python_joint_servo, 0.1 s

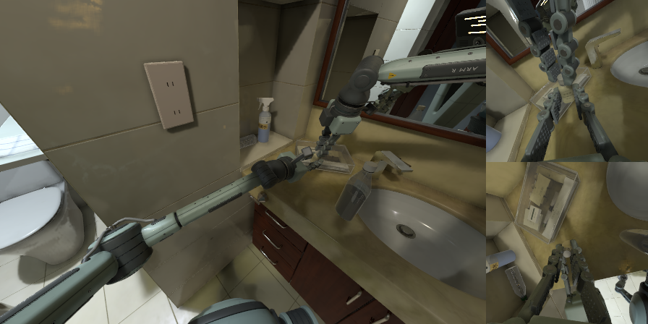R joints -27 115 27 115 -89 68 145, 529 -381 836, 32 -11 -94, -91 24 -34, 15. L joints 53 -5 -73 80 -150 22 3, 543 -379 788, 36 -91 -20, -91 -30 -27, 23. Torso joints 240. Camera 153 -22 1116, 78 -20 -59, -25 -97 0
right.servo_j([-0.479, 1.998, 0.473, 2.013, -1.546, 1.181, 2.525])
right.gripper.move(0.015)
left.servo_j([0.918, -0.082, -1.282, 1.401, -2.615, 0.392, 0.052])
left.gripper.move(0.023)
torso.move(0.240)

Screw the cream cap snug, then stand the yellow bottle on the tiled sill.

right.servo_j([-0.480, 2.002, 0.473, 2.012, -1.549, 1.181, 2.545])
right.gripper.move(0.009)
left.servo_j([0.890, -0.088, -1.260, 1.410, -2.655, 0.405, 0.062])
left.gripper.move(0.015)
